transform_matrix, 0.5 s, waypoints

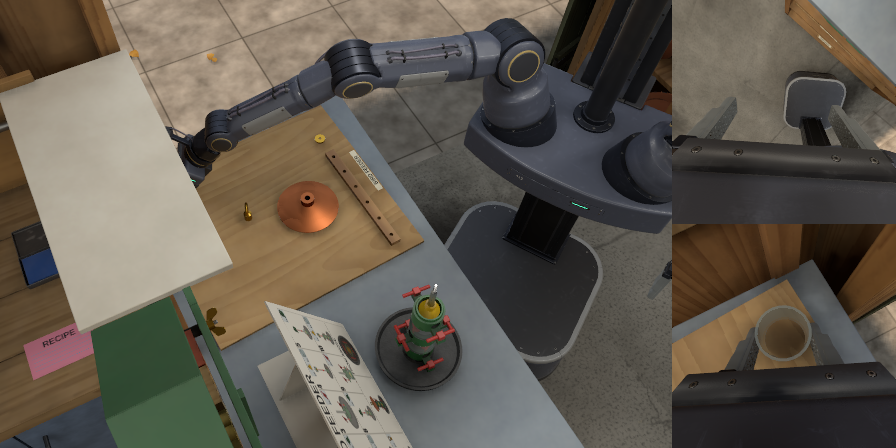R 554 -762 33, 38 -51 -77, -81 -59 0, 56. L 423 280 302, 0 0 -100, 0 -100 0, 110. Base. Camera 1114 30 1306, -45 -27 -85, -53 85 0
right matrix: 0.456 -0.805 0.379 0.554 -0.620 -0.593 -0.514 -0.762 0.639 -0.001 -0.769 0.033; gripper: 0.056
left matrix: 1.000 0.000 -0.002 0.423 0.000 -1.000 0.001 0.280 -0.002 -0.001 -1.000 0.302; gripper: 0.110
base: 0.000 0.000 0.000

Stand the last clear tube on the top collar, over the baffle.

right matrix: 0.454 -0.804 0.383 0.554 -0.617 -0.594 -0.517 -0.756 0.643 -0.001 -0.766 0.063; gripper: 0.046
left matrix: 1.000 0.000 -0.001 0.424 0.000 -1.000 0.000 0.281 -0.001 0.000 -1.000 0.302
